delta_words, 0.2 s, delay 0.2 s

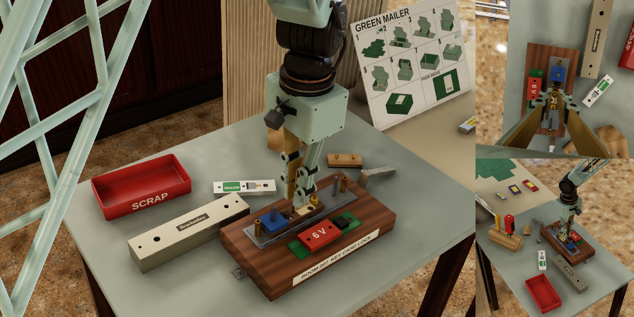R 113 657 713, 1 100 1, -56 0 83, 14. Base. Camera 778, 0 63 78, 100 0 0

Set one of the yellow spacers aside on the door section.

R right 88 up 10 away 10 tipleft 1 close 3 B500500500
